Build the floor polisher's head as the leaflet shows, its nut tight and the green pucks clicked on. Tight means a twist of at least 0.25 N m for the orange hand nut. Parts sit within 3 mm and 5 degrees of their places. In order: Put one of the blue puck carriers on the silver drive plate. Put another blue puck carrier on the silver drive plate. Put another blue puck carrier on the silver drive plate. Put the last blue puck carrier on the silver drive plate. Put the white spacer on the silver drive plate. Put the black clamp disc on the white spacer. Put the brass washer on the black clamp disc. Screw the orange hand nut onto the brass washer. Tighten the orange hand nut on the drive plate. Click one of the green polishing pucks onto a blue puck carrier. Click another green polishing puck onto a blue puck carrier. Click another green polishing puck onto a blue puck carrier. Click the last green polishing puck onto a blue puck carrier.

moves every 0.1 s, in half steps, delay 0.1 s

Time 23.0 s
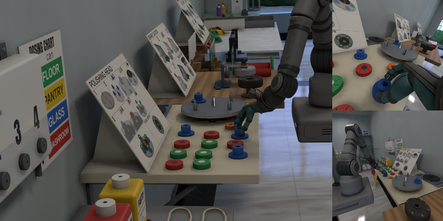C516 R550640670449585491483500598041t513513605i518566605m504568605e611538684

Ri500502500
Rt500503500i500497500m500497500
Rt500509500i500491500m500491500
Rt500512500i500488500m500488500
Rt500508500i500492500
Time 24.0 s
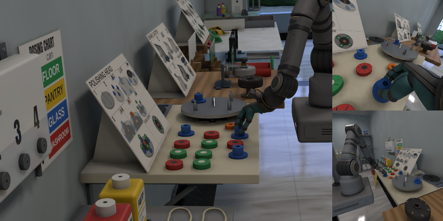C516 R550640670449585491483500598025t513521604i518559605m503559605e611538684

R499490503t501518495
R500480504i499486496
R501464513500502500500
R500450525500506500500
R500438548500512500500
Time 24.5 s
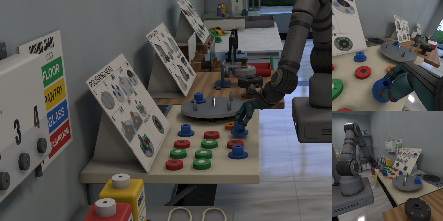C516 R550634672449585491484500599025t513521604i518558605m503559605e614535688

R499434572500516500500
R501438594500522500500
R501446607500528500500
R501456615500532500500
R500462617502534499500
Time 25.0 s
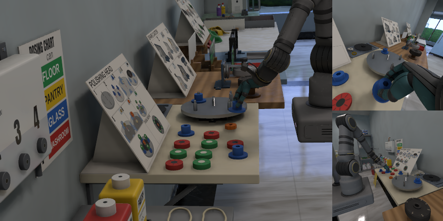C516 R551621692448585500502501600025t513521604i518558605m503559605e623530703

R500466617502536499500
R501470619502536499500
R502476621501536502500
R500480622501536502500
R499484620501534502500
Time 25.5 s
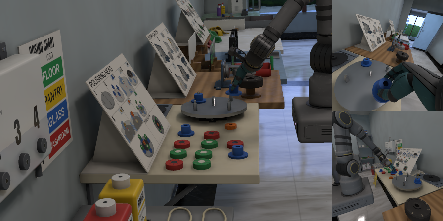C516 R552614720450585515529501596025t513521604i518558605m503559605e628529711

R500490617502530499500
R502498609502524499500
R502508596502520499500
R499518574500514500500
R498526554500510500500
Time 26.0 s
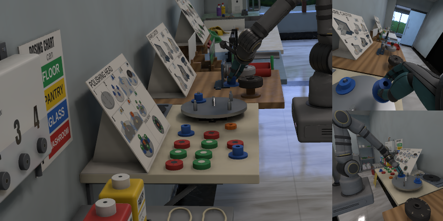C516 R552615744454586524547500588025t513521604i518558605m503559605e626529712

R499524531
R501518513
R500512504
hold
hold
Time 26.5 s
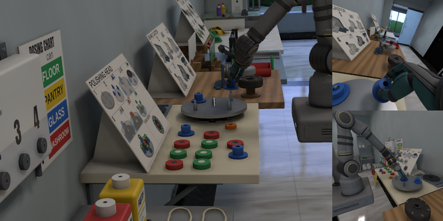C516 R552619748455586525549500587025t513521604i518558605m503559605e622530710

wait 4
R498500501500498500500
R497502502498496497500
R497504502496492493500
R497504502495492491500
R497506502496492493500
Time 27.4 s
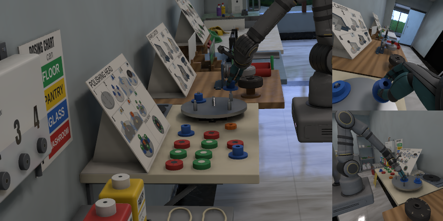C516 R552620748457587522545500589025t513521604i518558605m503559605e622530710

R498508501
R498512501
R500512500
R500514500
R500512500
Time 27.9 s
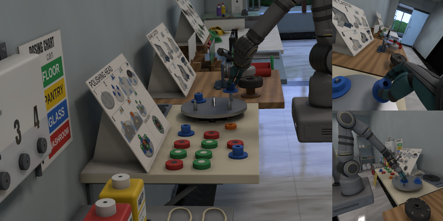C516 R552622748458588520544500590025t513521604i518558605m503559605e621530710

R499514503
R499514503
R499514503
R500512500
R500512500t500519494m501494499
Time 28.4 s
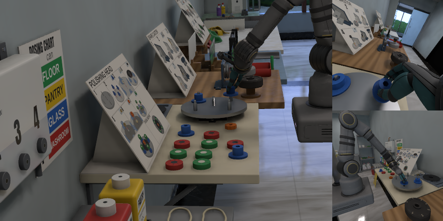C516 R552625748457588520544500590025t513521604i518558605m503559605e618530709

R500512500
R498514501
R498514501
R498514501
R500512500
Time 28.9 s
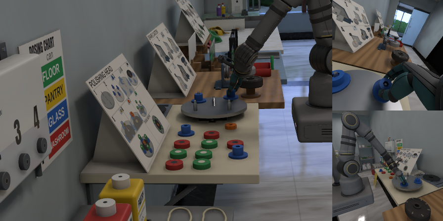C516 R552628748458588520544500590025t511521604i518558605m504559605e615531708

R501512502
R498514501t503518495m500493498
R498512501
hold
hold
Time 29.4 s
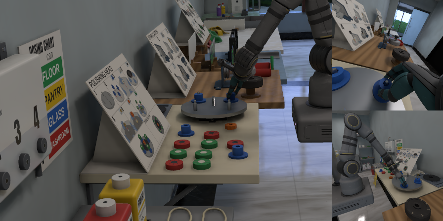C516 R552631748457588520544500590025t512521604i518558605m503559605e613532707

Rt502514496i499490497m500495498
R498498501t500505499i500497499m500498499
R500490500t500499500i500501500m500501500
R499480498t500499500i500501500m500501500
R496460493500498500500t500498500i500501500m500502500
R489444485500494500500t500498500i500502500m500502500
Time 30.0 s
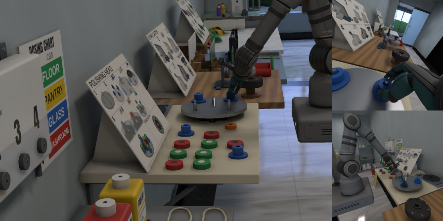C516 R552628747458588520543500590029t512519604i518561605m503561605e616531708

R480438465501488502500t500494500i500505500m500505500
R468444444501482502500t500489500i500511500m501510499
R456460419502474503500t500485500i500515500m501514500
R447476403501468506500t500487500i500512500
R442490395501462506500m500506500
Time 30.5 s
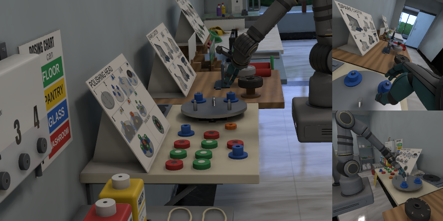C516 R544616733453587514529500596059t512504605i518576605m504576605e623530709

R440502391501458506500
R439512392501456506500
R439518392499456507500
R440524394498458508500e467512459
R440528398498460508500
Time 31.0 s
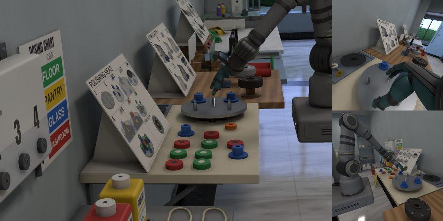C516 R531618710447585500499500600065t512501604i518578605m503578605e616532702

R444530405499466507500
R449530419499472505500
R456530435498480504500
R466528453499486503500
R477522472
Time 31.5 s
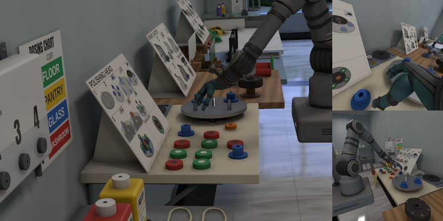C516 R519625690445582487476500597065t512501604i518578605m503578605e607536693

R485516486
R491508496
R496504500
hold
hold
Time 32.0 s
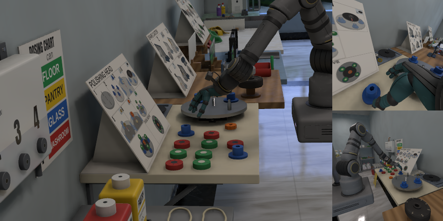C516 R516628687445582486474499597065t512501604i518578605m503578605e605538690

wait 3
R491508500t501506500i500494500m500495500
R480516497
R468530493499500498500i500494500m500495500
R461540492t500505500i500495500m500495500
R464544493t500504500m500495500
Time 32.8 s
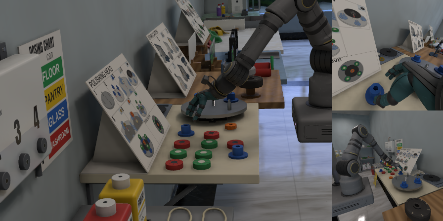C516 R512633686445583486475500597052t513507604i518571605m504572605e600542687

R472540495t500505500i500497500m500499500
R486530499t500502500i500499500m500498500
R494520501t500505500i500496500m500498500
Rt499500500i499500500m500498500
Rt500499500i500501500
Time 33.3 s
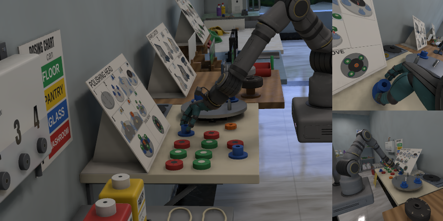C516 R508640685445583486474500597043t513512604i518567605m504568605e595547684

R500500500t500498500
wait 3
Rt500503500i500497500m500497500
Rt500509500i500491500m500492500
Rt500512500i500488500m500488500
Rt500511500i500489500m500489500
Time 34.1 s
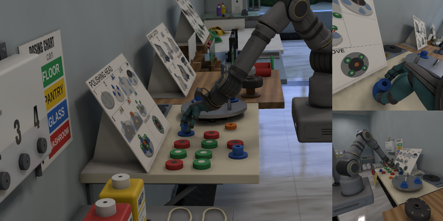C516 R508640685445583486474500597035t513515605i518563605m504563605e595547684

Rt500504499i500497499m500499499
Rt501511497i499495498m500499498
Rt502519495i499491497m500496498
Rt502519494i499489497
R499498503t501518495i500487497m500492498
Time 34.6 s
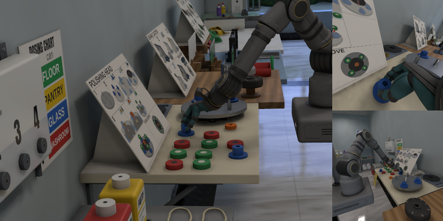C516 R508640685445583486474500597025t513521604i517559605m503559605e595547684

R500490504t501518495
R501482506
R505468518
R509454532500502500500
R513440555498506501500
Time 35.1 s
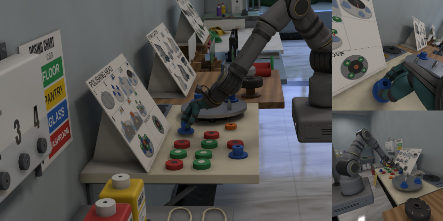C516 R508636687445582485474500597025t513521604i518558605m503559605e597544687

R517432571500510500500
R522430587499514498500
R524432595499516498500
R523440597500516500500
R523450593500514500500
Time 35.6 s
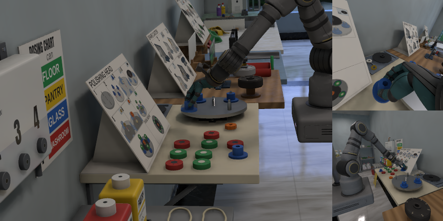C516 R513621704444582490483501599025t513521604i518558605m503559605e607535699

R521466585500512500500
R519480574500510500500
R513500555
R508516539502504499500
R503522521
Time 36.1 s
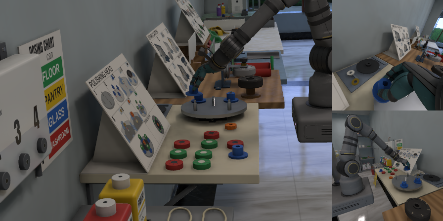C516 R518615721444582494491501600025t513521604i518558605m503559605e612533704

R501520511
R502512503500502500500
R501506502
hold
hold
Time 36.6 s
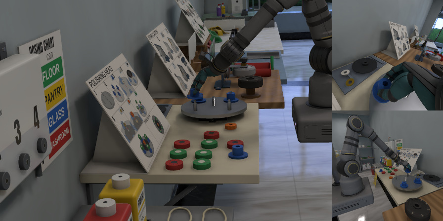C516 R518619723444582495492500600025t513521604i518558605m503559605e610533703

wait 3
R498500501499498498500
R498502501500496496500
R498502501501494493500
R497504499502494492500
R497504499502494492500
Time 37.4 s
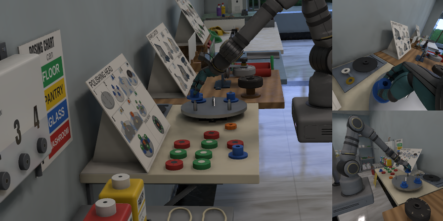C516 R518619723447585494489500599025t513521604i518558605m503559605e610533703

R498508501
R498510501e494504490
R501514502
R500514500
R501512502
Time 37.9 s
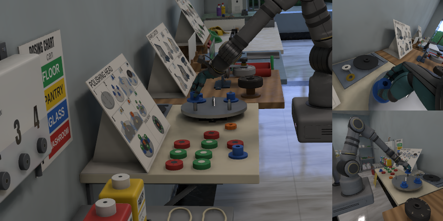C516 R518622723449586494488500599025t513521604i518558605m503559605e608534702

R499512503
R499512503
R498514501
R500514500
R500512500t500519494i499487496m501493498
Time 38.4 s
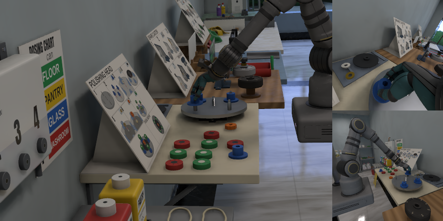C516 R518625723449586494488500599025t513521604i518558605m503559605e606535700

R501512502
R501512502
R501514502
R498514501
R498514501
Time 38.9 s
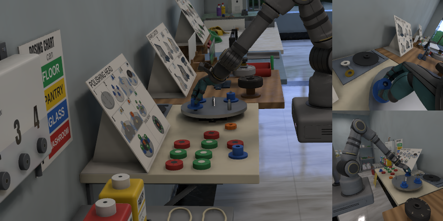C516 R518628723449586494487500599025t511521604i518558605m504559605e604536699

R498512501
R501512502
R501510502
Rt503519494
hold
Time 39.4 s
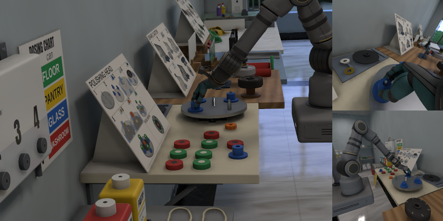C516 R518631723449586494488500599025t512521604i518558605m504559605e603537699

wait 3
R500502500
hold
hold
Rt501514497i499490498m500495499
R498498501t500505499i499497499m500498499
R500490500t500499500i500501500m500501500
R499480498t500499500i500501500m500501500
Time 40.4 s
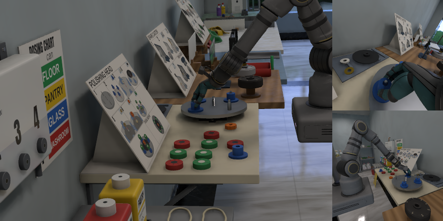C516 R518631723449586494488500599026t513520604i518559605m503559605e603537699

R502462492t500498500i500501500m500502500
R508448482500496500500t500498500i500502500m500502500
R517442461500490500500t500494500i500505500m500505500
R526446437501486502500t500489500i500511500m500510499
R534458414501480502500t500485500i500515500m500514500
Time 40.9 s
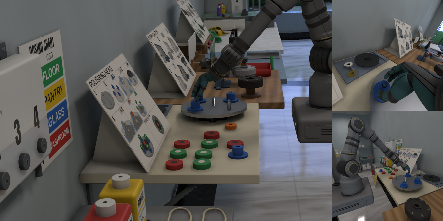C516 R520621718449586492484500599036t512515604i518564605m503565605e612533702

R541472398498476501500t500487500i500512500m500511500
R545484389498470501500
R546494386498468501500
R546500386500466500500
R543506386498466501500
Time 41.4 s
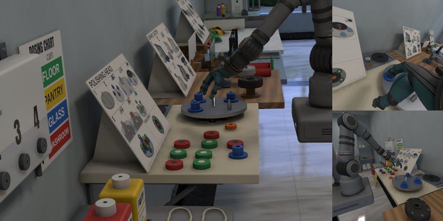C516 R529616693451585481464499593064t512501604i518578605m503578605e621530705

R543510386497464499500
R543514386497464499500
R544516387498464501500
R544518387498466501500
R542522388498468501500
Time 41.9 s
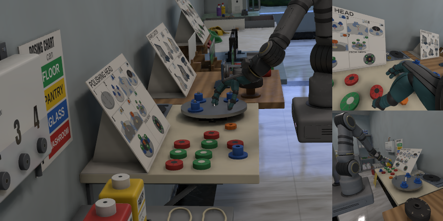C516 R540619666457584468439500579065t512501604i518578605m503578605e622531701

R539524390497472499500
R534524398497476499500
R529524410499480498500
R521524428500486500500
R515524445498490501500
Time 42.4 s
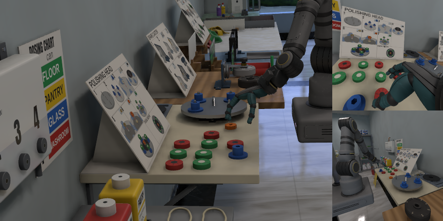C516 R548624642464584459425500566065t512501604i518578605m503578605e618533692

R507518464e494512469
R503514480
R498508492
hold
hold
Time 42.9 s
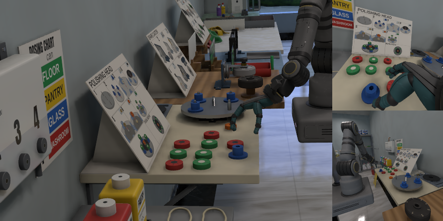C516 R549628635465584458423500564065t512501604i518578605m503578605e616535687

hold
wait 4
R494506494t500504500i499498500m500497500
R488516486t500506500i499495500m500495500
R478530478m500495500
R473540472t500505500i500496500m500495500
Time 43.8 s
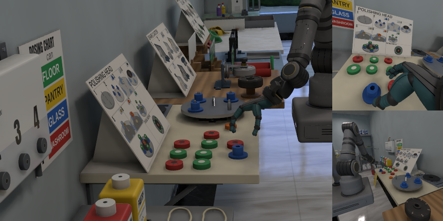C516 R548630633465584458423500564057t512505604i517574605m503574605e614537684

R476542474t500505500i500496500m500495500
R482538480500500500500t500501500i500499500m500499500
R490528490t500506500i500496500m500498500
R495520496t500502500i500498500m500498500
Rt500506500i500496500
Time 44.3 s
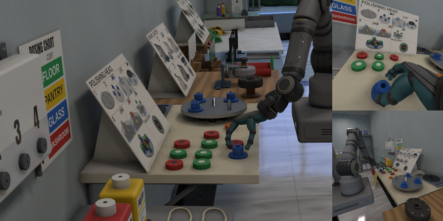C516 R544639628465584458423500564047t512510604i517570605m503570605e610543677

Rt500499500i500499500
hold
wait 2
Rt500503500i500497500m500497500
Rt500509500i500492500m500491500
Rt500512500i500488500m500488500
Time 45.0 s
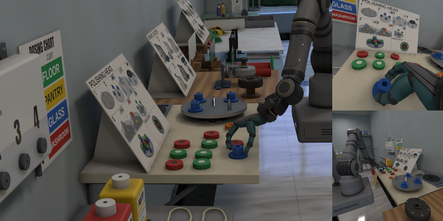C516 R544640628465584458423500564042t512512604i517566605m503567605e609543677

Rt500511500i500489500m500489500
Rt501504499i500497499m500498499
Rt501511497i500494498m500498498
Rt502519494i500490496m500496497
Rt502519495i500488497m500495498
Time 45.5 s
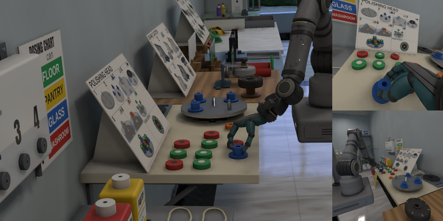C516 R544640628465584458423500564026t513520604i518558605m503559605e609543677

Rt501519494i499487496m501493498
R499490503t501518495
R499480505
R500462516500504500500
R500448532500508500500
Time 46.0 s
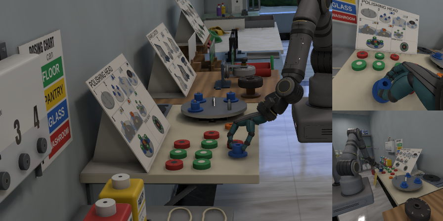C516 R544637629465584458423500564025t513521604i517558605m504559605e610541679

R501440559500520500500
R504442583500530500500t501513497i500491498m500495499
R504450599500538500500t501514496
R506460603500542500500t501516496i500489498m500494499
R505468601502544499500t501518495i500488497m500493498
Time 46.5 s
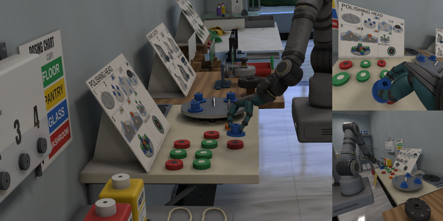C516 R544625644457584465437500578025t513520604i518558605m503559605e616534690

R505474598502546499500t501519495i500487497
R505478594502546499500i499487496
R503482590500546500500
R502484589500546500500
R502484589500546500500
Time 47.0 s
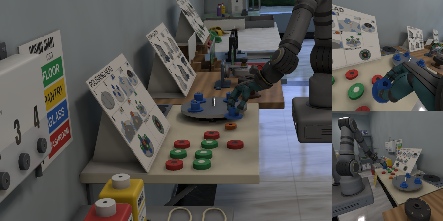C516 R546619668448584484471500596025t512520604i518557605m503558605e620532697

R502486589502546499500
R502488589502544499500
R503490590500544500500
R503490595500544500500
R504490599500544500500
